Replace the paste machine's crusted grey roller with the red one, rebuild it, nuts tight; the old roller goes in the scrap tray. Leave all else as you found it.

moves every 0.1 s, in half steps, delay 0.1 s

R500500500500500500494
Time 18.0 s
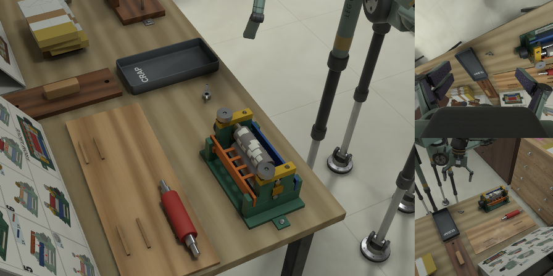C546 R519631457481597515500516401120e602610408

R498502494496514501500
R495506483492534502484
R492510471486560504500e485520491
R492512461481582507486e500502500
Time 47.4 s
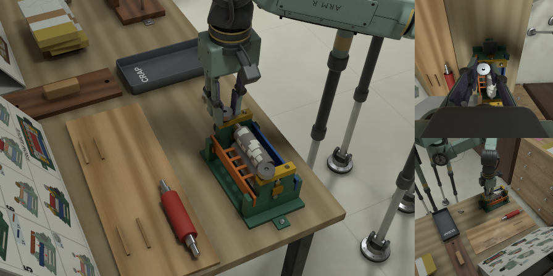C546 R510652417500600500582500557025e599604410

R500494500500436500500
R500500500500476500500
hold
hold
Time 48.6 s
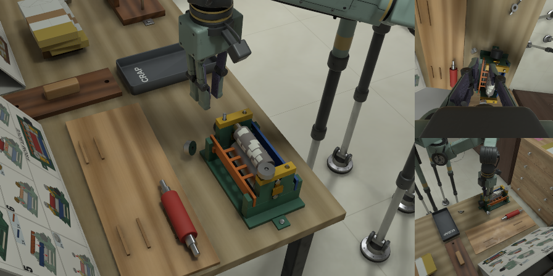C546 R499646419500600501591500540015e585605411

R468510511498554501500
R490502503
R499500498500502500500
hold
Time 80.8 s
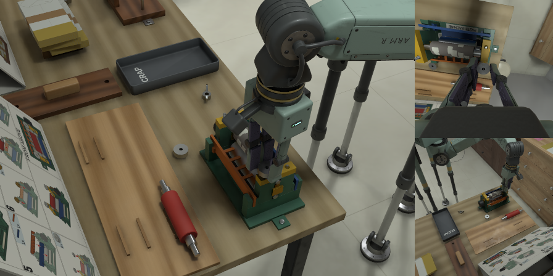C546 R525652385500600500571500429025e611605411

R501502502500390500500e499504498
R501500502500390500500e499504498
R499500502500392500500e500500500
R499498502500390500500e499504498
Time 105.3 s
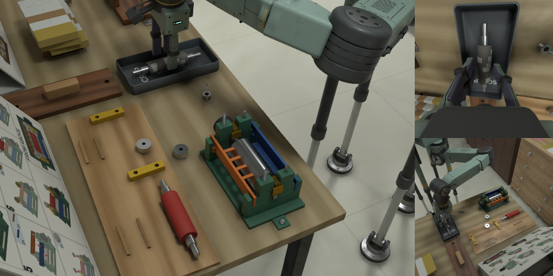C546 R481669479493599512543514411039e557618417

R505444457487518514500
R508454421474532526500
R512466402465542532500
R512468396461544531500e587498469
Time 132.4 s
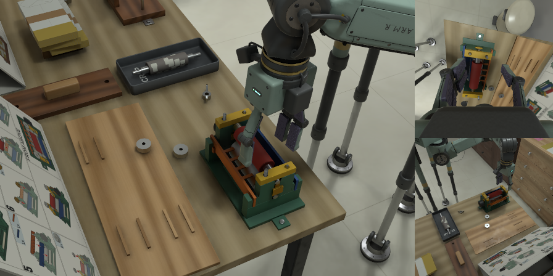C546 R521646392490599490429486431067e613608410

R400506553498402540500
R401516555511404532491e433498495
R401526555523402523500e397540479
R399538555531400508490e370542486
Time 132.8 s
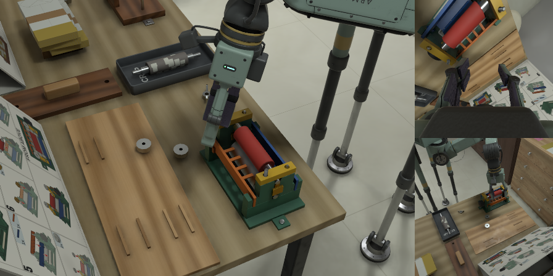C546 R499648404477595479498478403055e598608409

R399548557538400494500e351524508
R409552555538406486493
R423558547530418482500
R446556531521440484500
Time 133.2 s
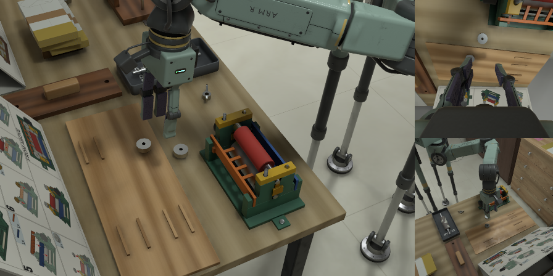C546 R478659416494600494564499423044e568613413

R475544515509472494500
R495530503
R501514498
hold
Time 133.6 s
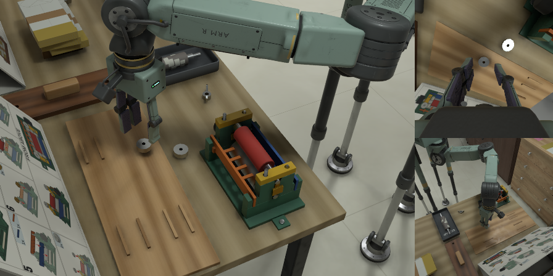C546 R473667419501600500578500437044e563617414

hold
hold
R500508500
R501516502500500500496
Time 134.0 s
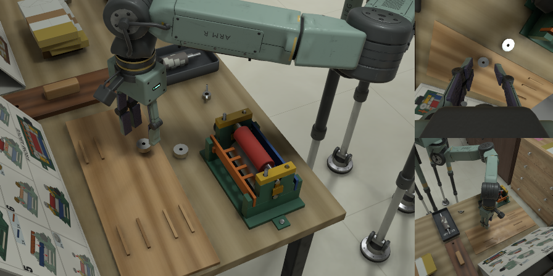C546 R473668419500600500577500437044e563617414

R501526502
R498532501500500500494
R498530501
R501522502
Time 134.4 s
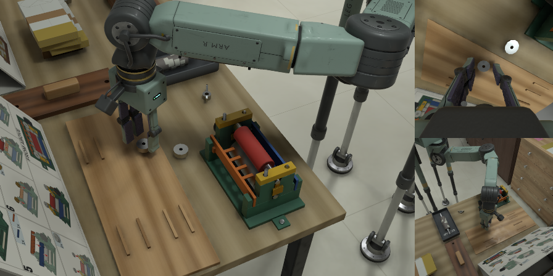C546 R473674419500600500578500437038e563620413

hold
R500502500
hold
R500500500500500500479
hold
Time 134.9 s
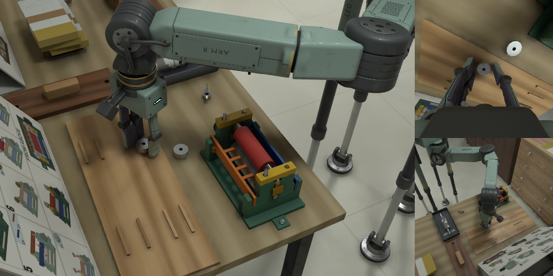C546 R473676419500600500578500437038e563620413

hold
hold
hold
hold
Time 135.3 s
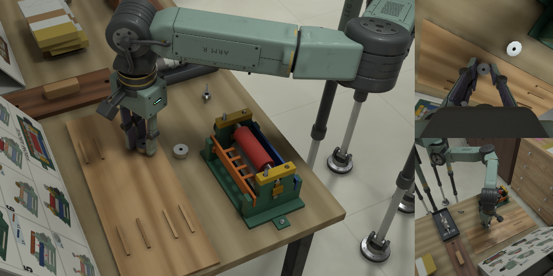C546 R473676419500600500578500437026e563620413

hold
hold
hold
hold
R500486500
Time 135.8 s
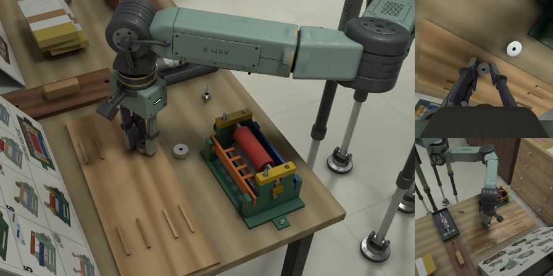C546 R473676419500600500578500437025e563620413

R499470498
R507448496500492500500
R518434489500480500500
R539432475500458500500
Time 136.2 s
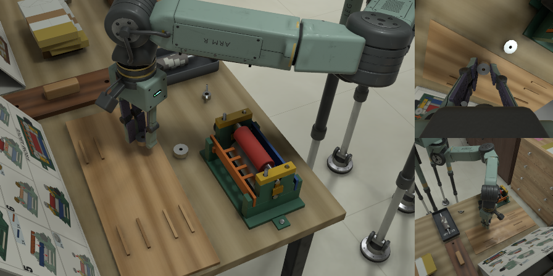C546 R474667418500600500580500440025e565615414

R560440462500434500500
R574454452500418500500
R579464448502410499500
R581470448502408499500
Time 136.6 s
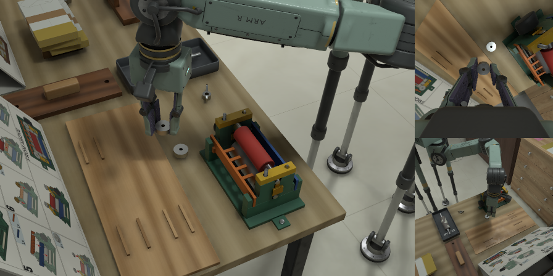C546 R488655409499600500599501489025e580607412

R581472448499408498500e574478497
R583472447499406498500e571496494
R583470447502406499500e570492498
R583470445502406499500e568478509
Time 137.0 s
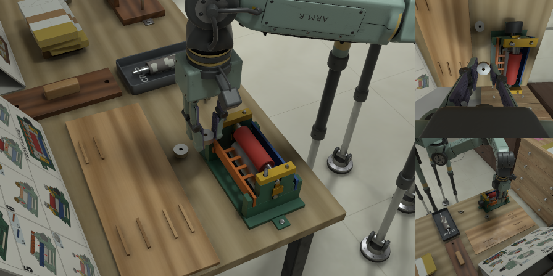C546 R506649398499600500583501555025e596604411

R581472448499408498500e564470516
R571488455499420498500e553494507
R557504464499436498500e543514497
R532520479501464498500e523518494
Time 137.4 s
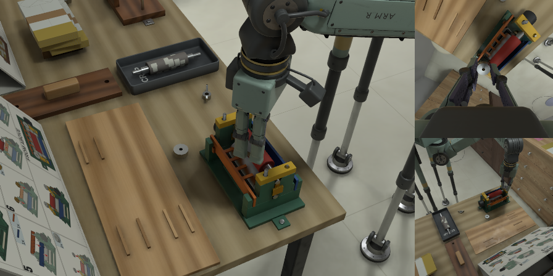C546 R523645387499600500533500594025e609602412

R511524493
R500516500
R498506501
hold
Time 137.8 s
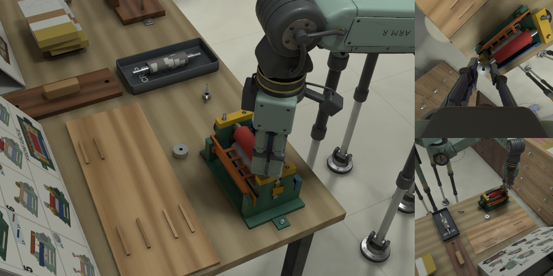C546 R525649385501600500523500597025e610603411

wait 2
R500500500
R498502501
R499506502
R501510502
R500510500
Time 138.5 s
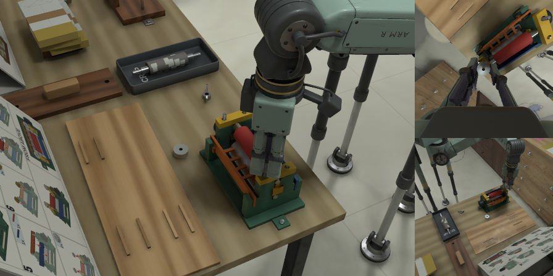C546 R525650386501600500523500597025e610604411

R500510500
R500510500
R500510500
R500508500
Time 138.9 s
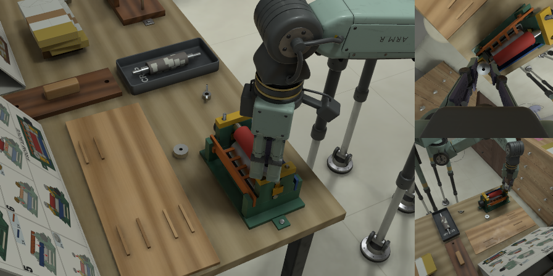C546 R525652385500600500523500597025e610605411

hold
hold
R500502500500546500500
R498502501500592500500
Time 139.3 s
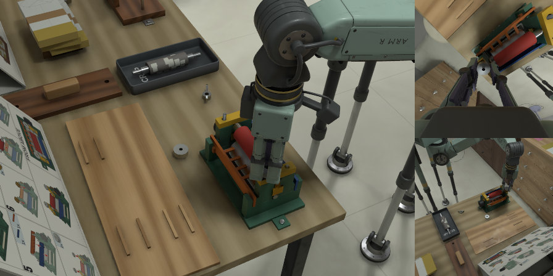C546 R525652385501600500536500593025e610606410

R498502501501610502500
R498502501501612502500
R498502501502610499500
R498502501502612499500
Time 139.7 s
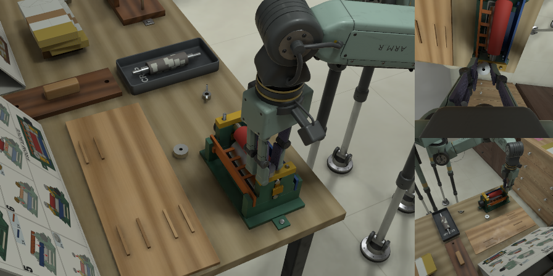C546 R525652385501600500593499537025e610611408

R498502501501612502500e497532488
R498502501501614502500e498516494
R498502501502612501500e500500500
R496502501502612501500
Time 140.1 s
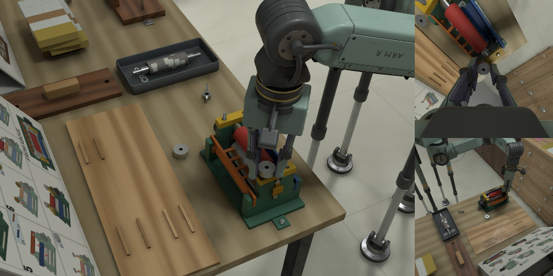C546 R525652385500600500590500456025e610614407

R496502501502612499500e500502500
R497502503501610502500e501494502
R499502502501614502500
R499502502502614499500e500502500
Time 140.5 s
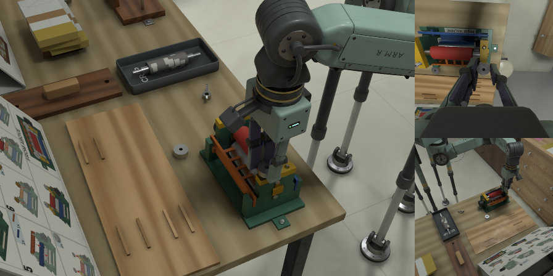C546 R525652385500600500527500404025e609615407

R499502502502610499500e501494502
R499502502502612499500
R499502502502610499500e500502500
R499502502502612499500e501494502
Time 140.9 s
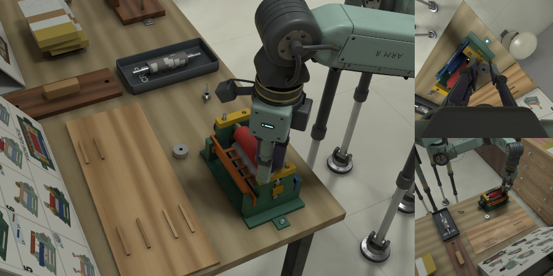C546 R525652385500600500448500415025e609614407

R499502502502614499500
R499502502502612499500e499510496
R499502502502612499500e501496502
R501502502502612499500
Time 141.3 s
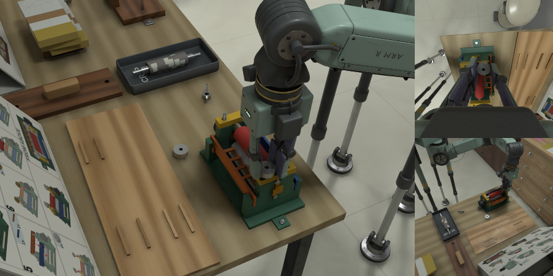C546 R525652385500600499402500482025e610614407

R501502502502612499500e499506498
R501502502502612499500e501492502
R501502502502610499500
R501502502502604499500
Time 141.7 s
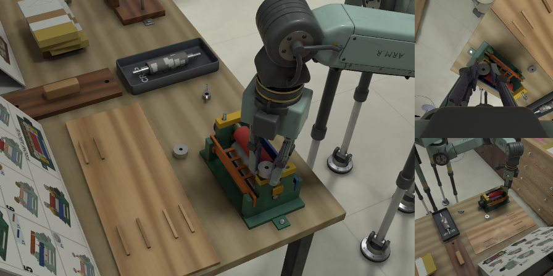C546 R525653385500600500421500561025e610614407

R500502500500566500500
R500502500500524500500
hold
hold
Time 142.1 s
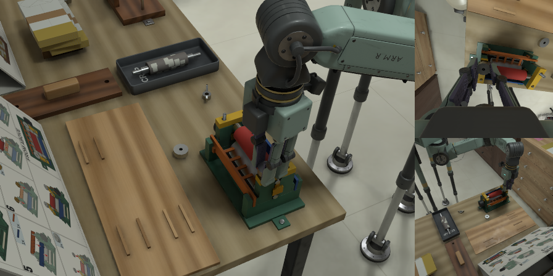C546 R525653385500600500442500582025e609616406

R500502500500492500510
R502502499500478500500
R502502499500442500500
R500500500500408500500
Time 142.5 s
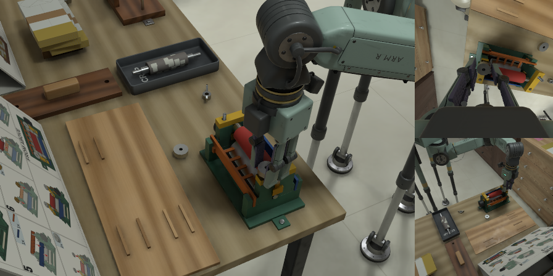C546 R525653385500600500426500568035e610615407

R500498500500394500500
R499500498500392500500e505470511
R499500498500392500500
R500500500500392500500
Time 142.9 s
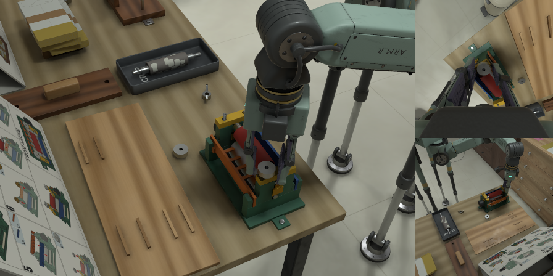C546 R525653385500600500400500493035e610609409

R500500500500392500500
R500498500500392500500
R500498500500390500500e501492504
R500500500500394500500
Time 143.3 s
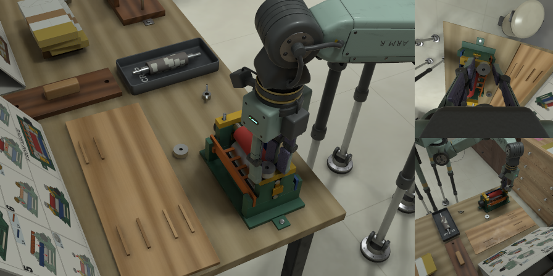C546 R525653385500600500437500423035e611605411

R500502500500392500500e502504499
R500498500500390500500e501506498
R500500500500392500500
R500500500500394500500e500500500
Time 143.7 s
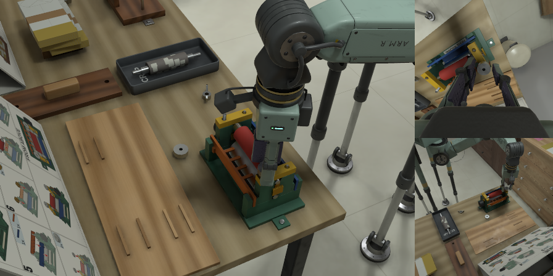C546 R525653385500600500514500401035e611605411

R500500500500392500500e502504499
R500500500500390500500e499504498
R500498500500392500500e502502499
R500500500500394500500e500498500
